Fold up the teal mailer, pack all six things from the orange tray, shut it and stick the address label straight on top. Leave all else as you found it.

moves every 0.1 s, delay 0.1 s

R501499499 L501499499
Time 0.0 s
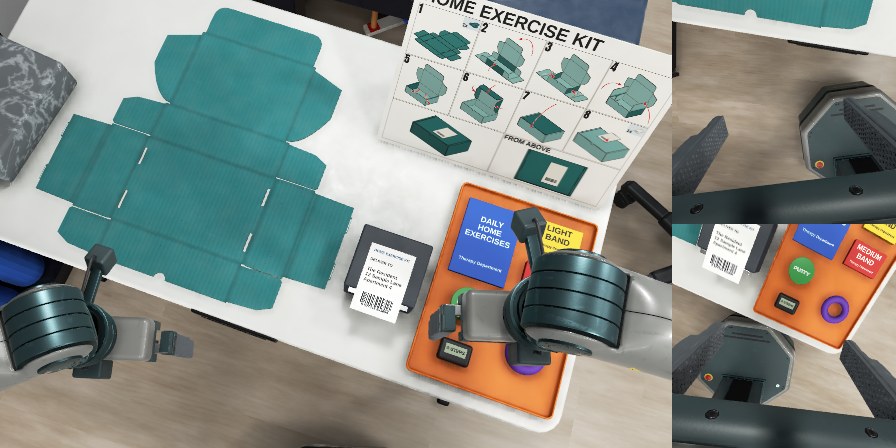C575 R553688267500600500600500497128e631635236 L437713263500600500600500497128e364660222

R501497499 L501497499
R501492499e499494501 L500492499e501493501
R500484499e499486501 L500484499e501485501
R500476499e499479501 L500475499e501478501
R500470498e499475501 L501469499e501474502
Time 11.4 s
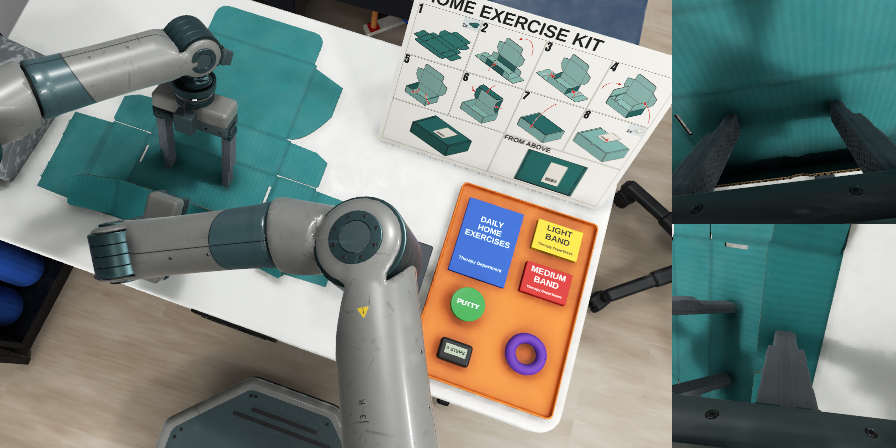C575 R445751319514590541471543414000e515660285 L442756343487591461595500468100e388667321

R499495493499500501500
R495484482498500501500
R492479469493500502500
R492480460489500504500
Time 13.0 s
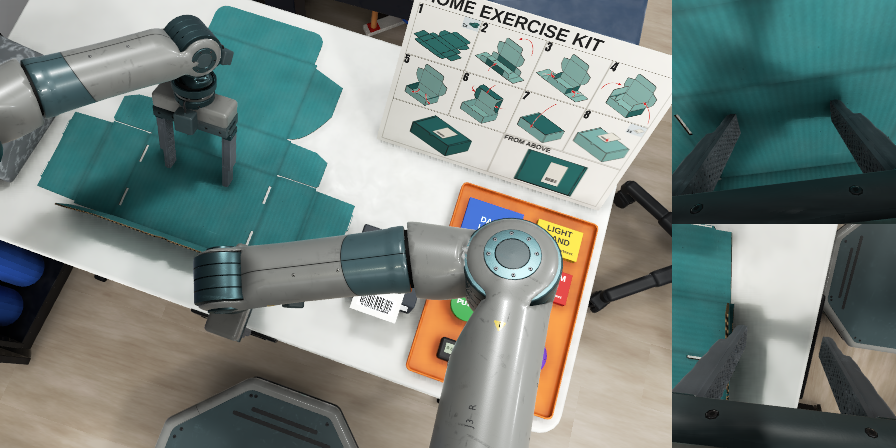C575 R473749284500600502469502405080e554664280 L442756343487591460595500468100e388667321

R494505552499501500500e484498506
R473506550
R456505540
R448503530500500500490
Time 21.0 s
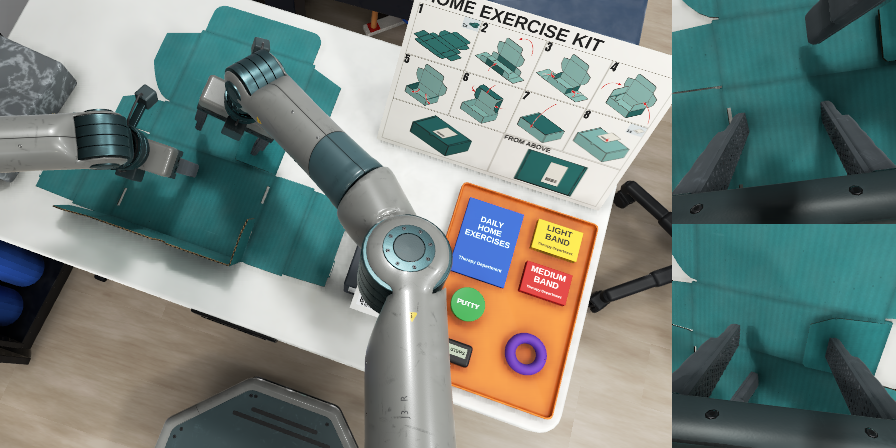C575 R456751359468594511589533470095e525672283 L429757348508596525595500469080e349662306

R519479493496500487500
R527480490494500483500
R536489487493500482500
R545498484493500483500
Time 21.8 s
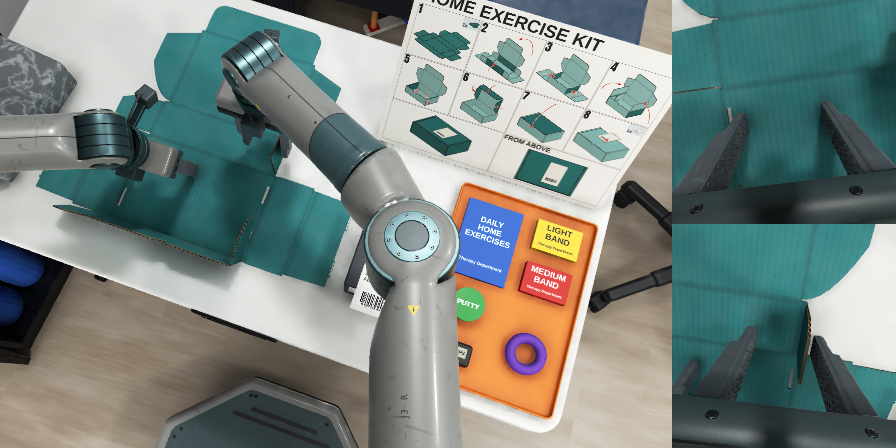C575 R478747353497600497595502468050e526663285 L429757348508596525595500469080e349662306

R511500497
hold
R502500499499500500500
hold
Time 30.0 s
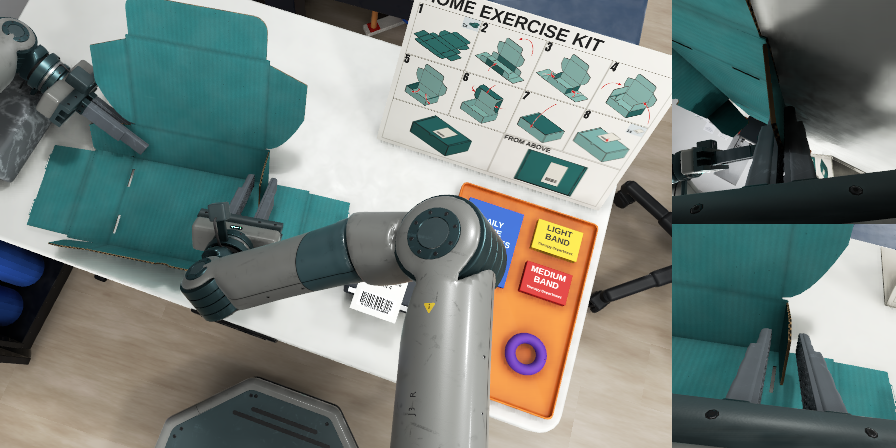C575 R473743335514560579598500483028e537659285 L419752354574548453516555582002e362683308

R499469462498504505500 L503498502507501499500
R506476471496507509500 L504497505511502498500e495502497
R511485482494511513500 L506497508516503497500e492501497
R514492491493513515472 L508497511519504496500
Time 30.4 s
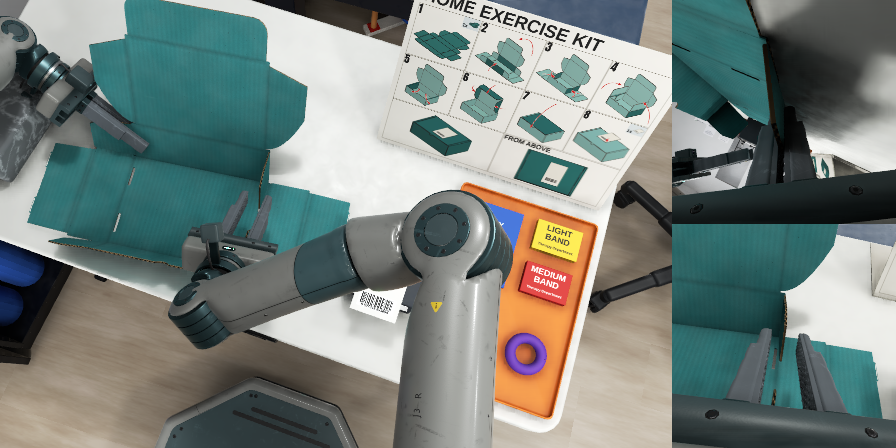C575 R473734324513562577598504480028e539655285 L419752354574549455517551584002e361683307

R516496497492515517500 L508497512522504495500
R516498499492515518500 L508497513523505494500
R517499501492515518500 L508497513524505493500
R517499501493515518500 L509497513524505493500
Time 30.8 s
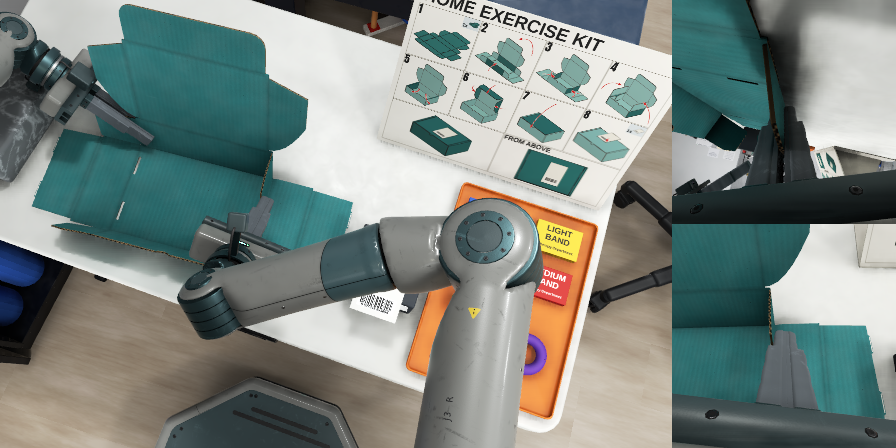C575 R477733322513571569591519464000e548657282 L422751358575555462524531592002e357682305

R518498501493515518500 L508498513523505493500
R518498501492515518500 L506498511520504494500
R518499501492515518500
R518499501492515518500 L503499502507501498500
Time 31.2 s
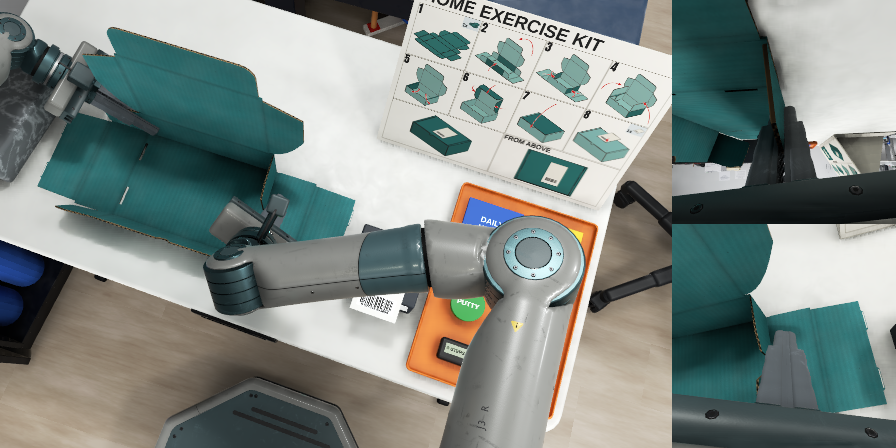C575 R483732323509579560579532447000e560660278 L424751363577557472531506595002e354682303

R518499501492515518500
R519499501492515518500
R518499501492515518500
R518499500493515518500
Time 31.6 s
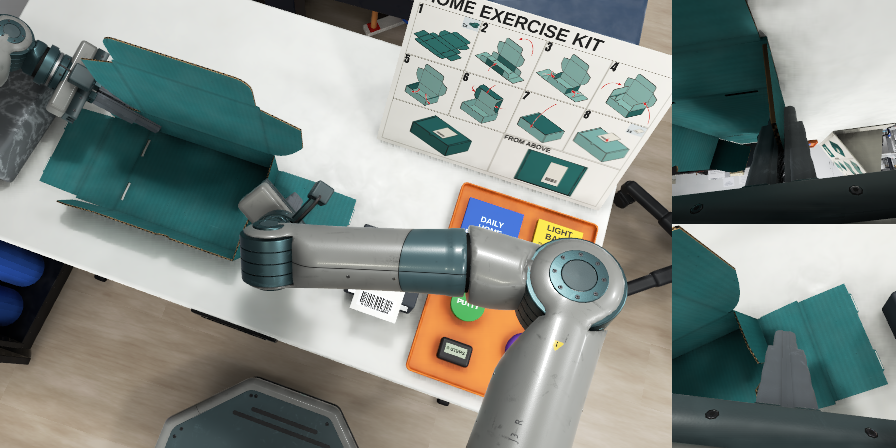C575 R489732323502586551561540431000e570663273 L424751364577558474532500595002e354683303

R518500500493515518500
R518500500493515518500
R518501500492515519500
R519502500491515518500
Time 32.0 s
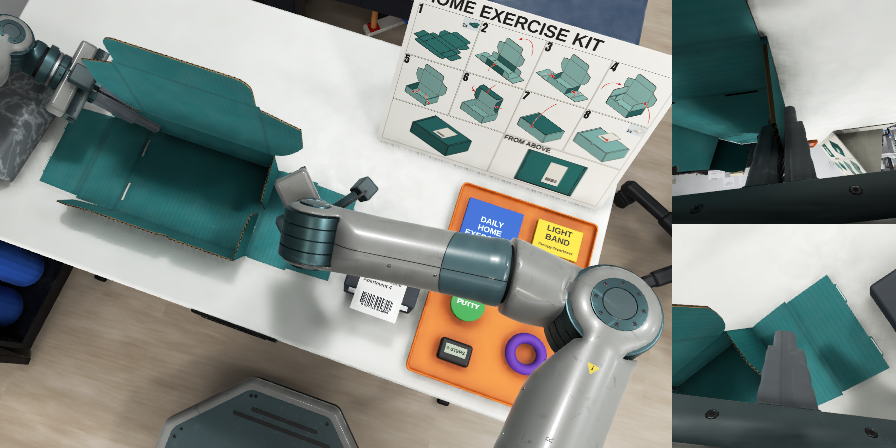C575 R494733324492589544539544419000e580667266 L425751364577558474532500595002e354683303

R521503500490515517500
R523504499489514516500
R525506499488514515500
R527508498486514514500
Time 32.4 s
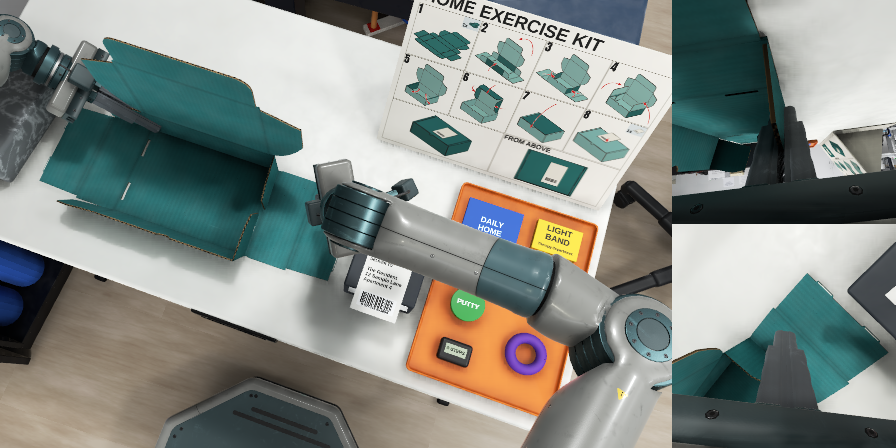C575 R502734324480592535514538408000e590672257 L425751364578558474532500595002e354683303

R528510497486514513500
R527510497485514514500
R527511496485515514500
R526512497486515513500
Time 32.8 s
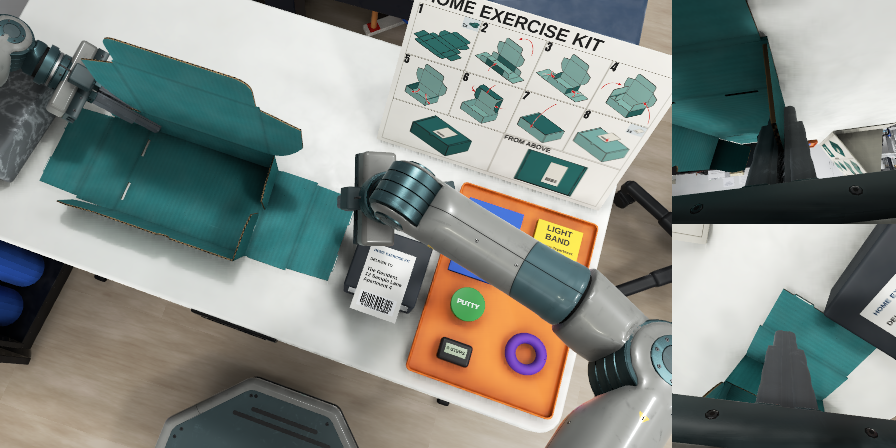C575 R509737324472593525496525403000e594674253 L425751364578558474532500595002e354683303

R524516497486514513500
R519526498489511511500
R512542499493507507500e498521492
R505547499
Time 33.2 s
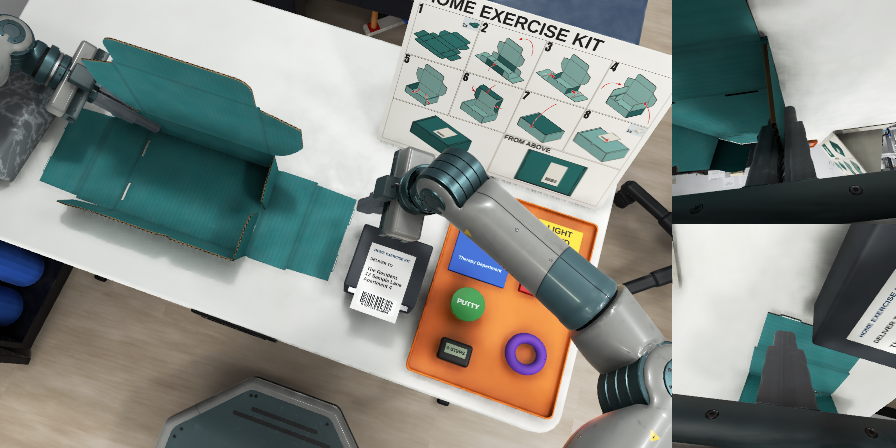C575 R517742323462591515479507403000e597678247 L425751364578558474532500595002e354683303

R502535499
hold
L500498499
hold
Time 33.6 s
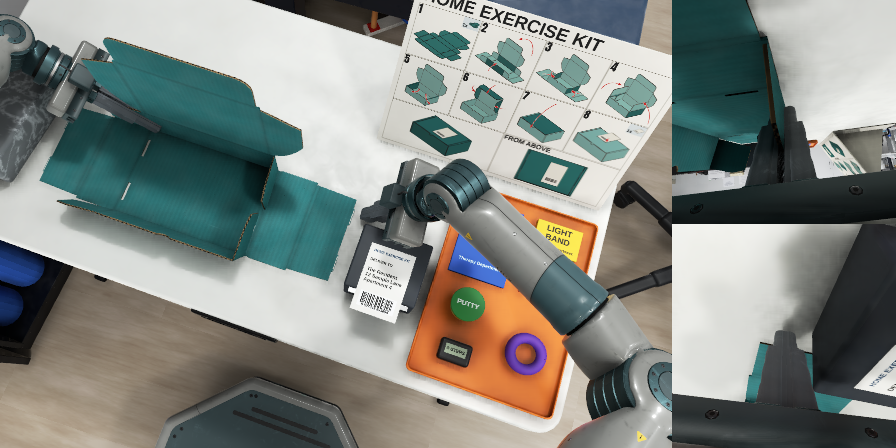C575 R519755323460590513476503403000e596684246 L425751364577558474532500595002e354683303

hold
R500500499 L500496500500500498500
R499500499 L499494500499500495500
R496500500 L499491500499500493500
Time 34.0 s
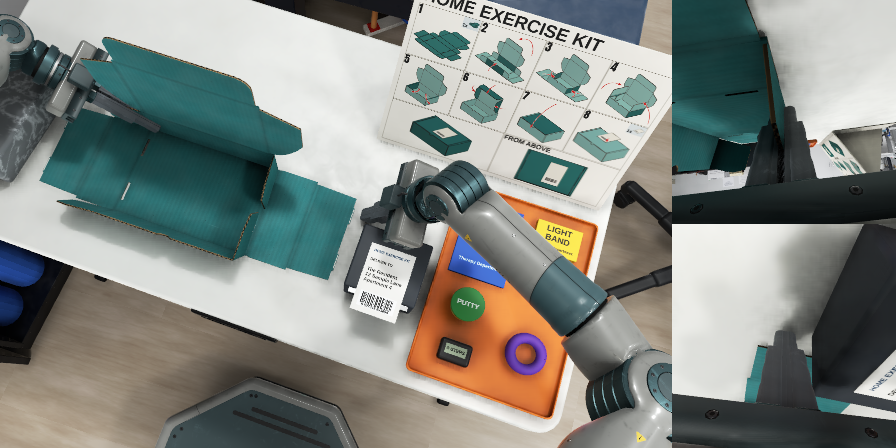C575 R519755323460591514476504403000e596684246 L424750364578557474532500595002e353683303

R492500502 L499491499499500493500
R484500505 L500493499499500495500
R478500507
R479495507
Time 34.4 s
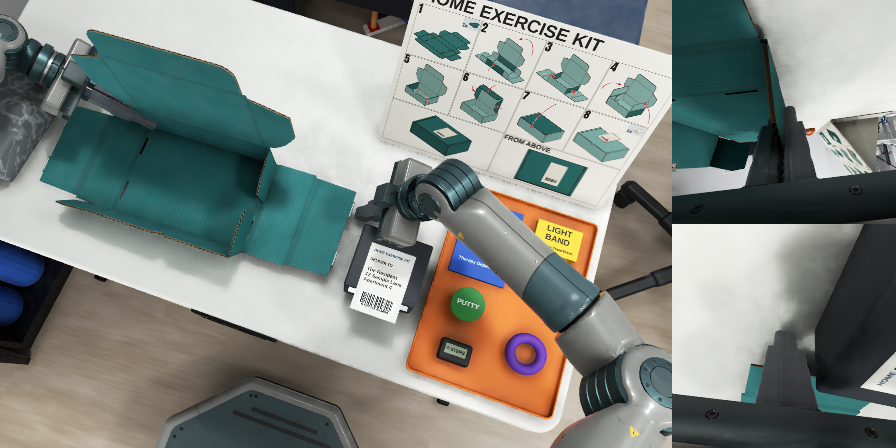C575 R515755324460590514476504403000e595684247 L424748364581552473532500595002e354684303

R483489504 L501498498
R487478500 L502500498501500500500
R485470495 L503501497502500501500
R480464485 L504503497502500502500
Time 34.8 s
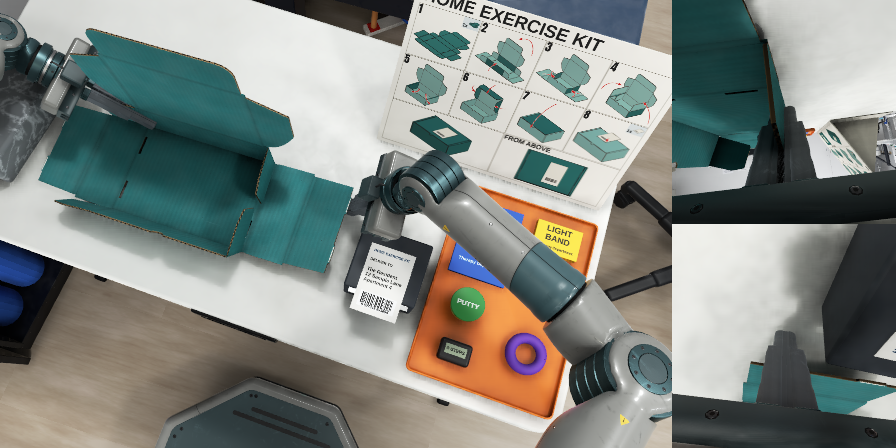C575 R509750326460591514476504403000e592683251 L424749364581553473532500595002e355684303

R473462475500500500510 L503504498502499503500
R464462466500500500507 L503505499502499504500
R458464462500500500521 L502504499502499504500
R454468463 L502503499502499503500
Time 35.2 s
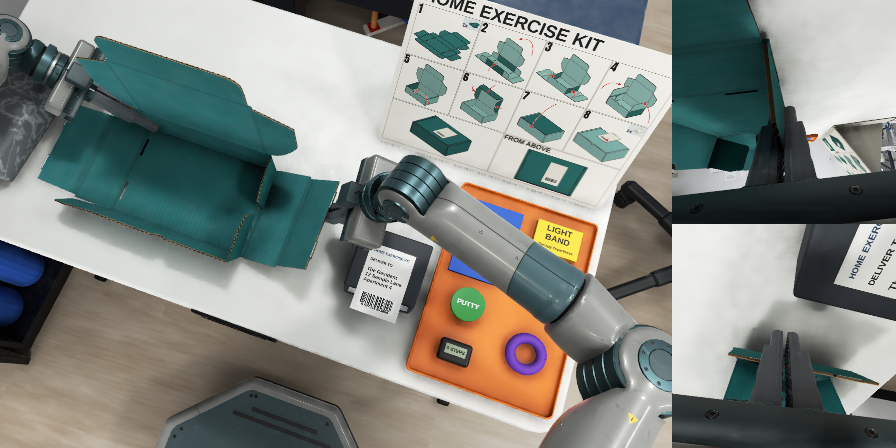C575 R501740318460591514475504403004e592679253 L424750364579555473533500594002e354683303

R452474465500500499540
R452483470505502495530 L501500500
R451491477510505490530 Le501497502
R451497489513506486500
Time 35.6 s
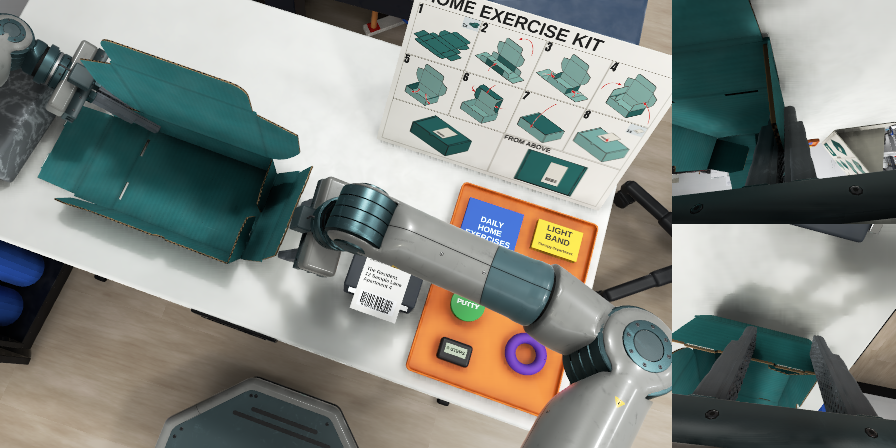C575 R485732308463591517474508404074e588677258 L424751364577557473533500594002e354683303

R450499502514507484521
R453504510515506482500
R458509513515506481500
R465516511516505481503
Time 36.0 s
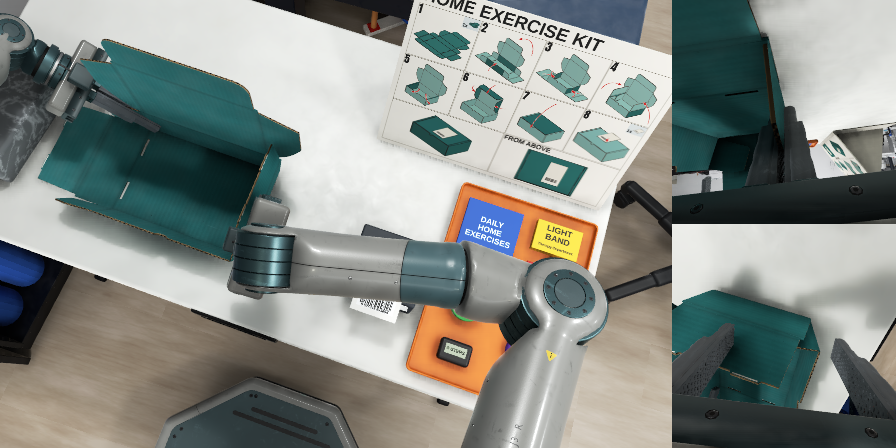C575 R469733308482592534470528409107e568675271 L424751364577557474532500595002e354682303

R472519509516505482507
R481517506513503485500
R488513505509501488506
R490507508505500491500
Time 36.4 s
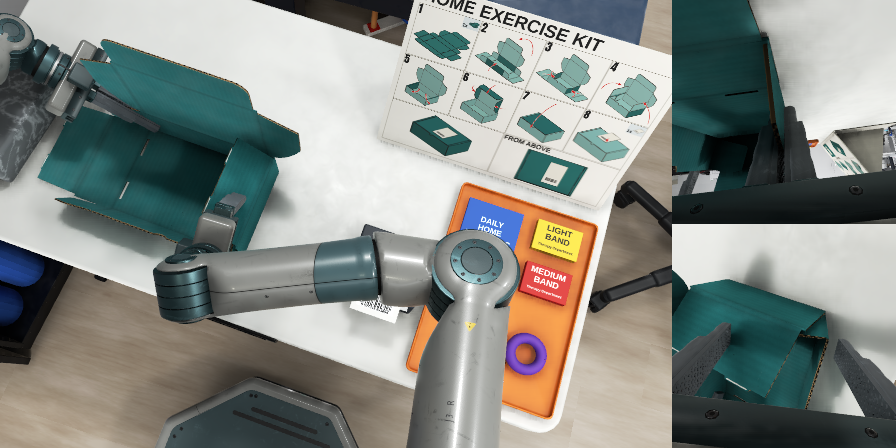C575 R461739311502587549473548417121e546676279 L424751364577557473533500595002e354682303

R490503512501500493500
R492500514496499494500
R495498512493499496481
R497499508490499497500
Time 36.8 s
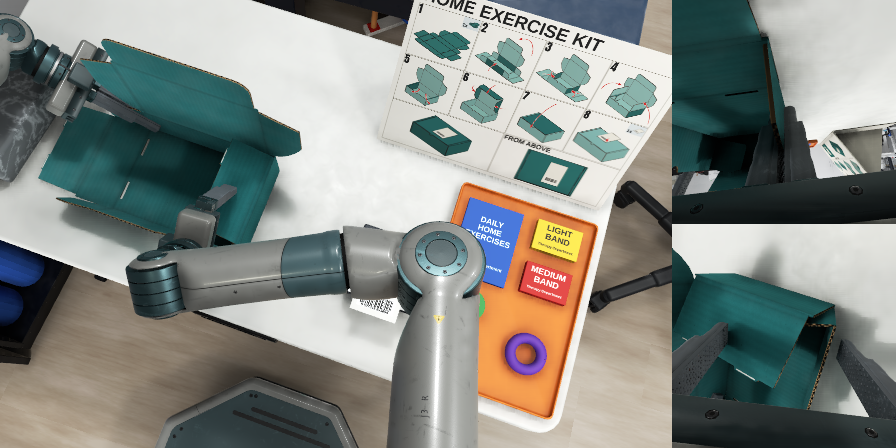C575 R458740315510586550477551417120e536675281 L424751364578558474532500595002e354682303

R498503504489499498467
R498506501486498499500
R498509499484497501500
R500510498482493502500
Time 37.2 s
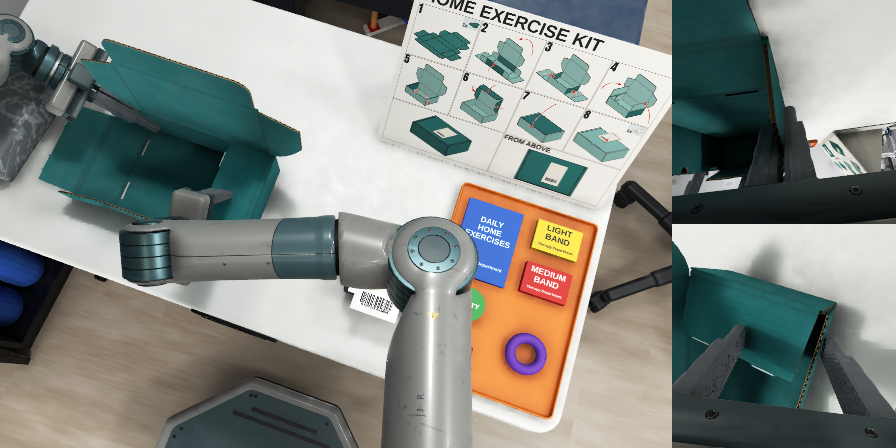C575 R457741316512592538479540411084e533673282 L424751364578558474532500595002e354682303

R502511498481489502495
R506511496481486503500
R508511495481484504500
R511510493482483504500
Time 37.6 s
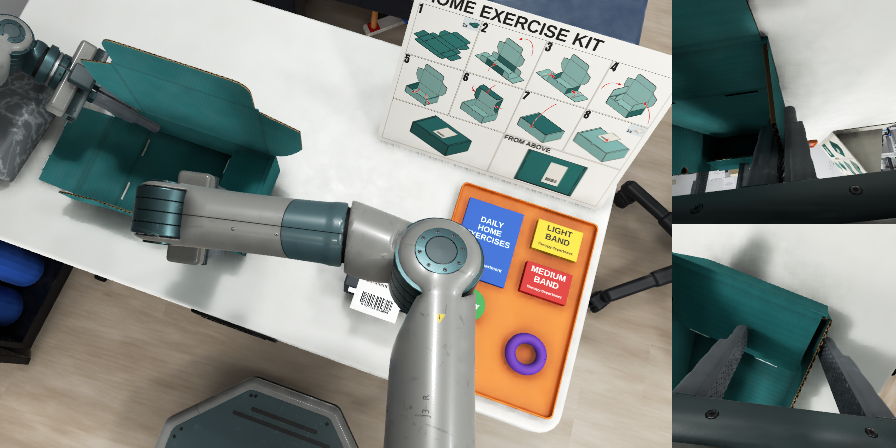C575 R457744316506598519490520403079e535674282 L424751364577558474532500595002e354682303

R513510492483482504500
R515509492487480503500
R517508492491477502508
R517506496496475501500
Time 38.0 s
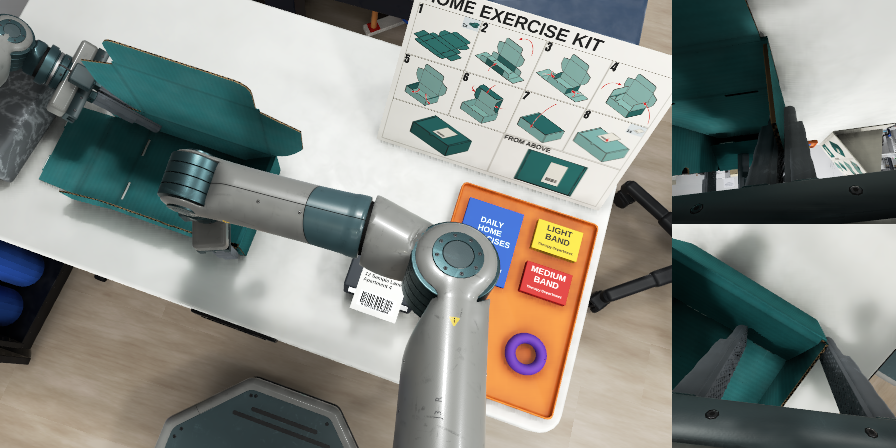C575 R461747314500600503510503401080e539675281 L425751364577558474532500595002e354682303

R516504500498475500508
R513502506499475499500
R510501509500475499494
R508501510500474500500
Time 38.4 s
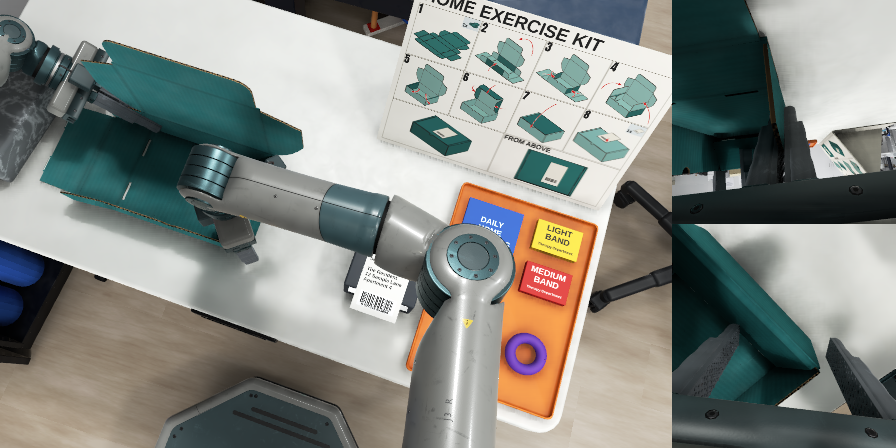C575 R465749315500600500538500408096e543674281 L425751364578557474532500595002e353682303

R507501510500474500482
R507501510500474500500
R505501509500475500471
R505501508500475500500
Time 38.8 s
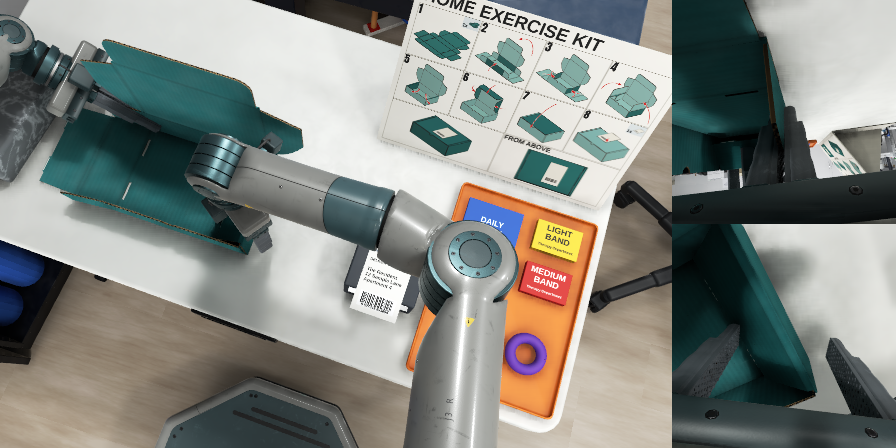C575 R467749318499600500564501423082e544672281 L425751364578557474532500595002e353682303

R505502507500475499489
R504502507500474499500
R503503506500474499482
R501508506500474500500
